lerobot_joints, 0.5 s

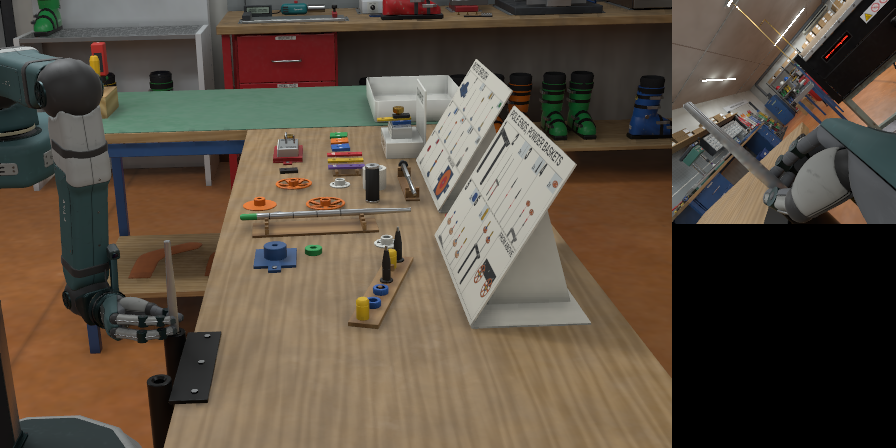R joints 53 80 111 -103 89, 415 -412 40, 96 -27 2, -27 -96 3, 10, tips 15 34 124, 23 59 126, 6 59 125. Torso joints 618. Base. Camera 644 -1673 631, 2 94 -33, 100 -3 -2
{"j1.pos": 52.8, "j2.pos": 79.8, "j3.pos": 111.2, "j4.pos": -102.7, "j5.pos": 89.5, "grip.pos": 10, "thumb_x.pos": 15.4, "thumb_y.pos": 34.0, "thumb_z.pos": 124.1, "index_x.pos": 22.6, "index_y.pos": 59.1, "index_z.pos": 126.1, "middle_x.pos": 5.7, "middle_y.pos": 58.9, "middle_z.pos": 125.0, "t1.pos": 617.8, "forward.pos": 0.0, "left.pos": 0.0, "turn_left.pos": 0.0}

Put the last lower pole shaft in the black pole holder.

{"j1.pos": 52.8, "j2.pos": 79.6, "j3.pos": 111.2, "j4.pos": -102.5, "j5.pos": 89.5, "grip.pos": 29, "thumb_x.pos": 15.3, "thumb_y.pos": 24.9, "thumb_z.pos": 124.1, "index_x.pos": 23.6, "index_y.pos": 68.4, "index_z.pos": 125.0, "middle_x.pos": 5.7, "middle_y.pos": 68.2, "middle_z.pos": 124.8, "t1.pos": 617.8, "forward.pos": 0.0, "left.pos": 0.0, "turn_left.pos": 0.0}
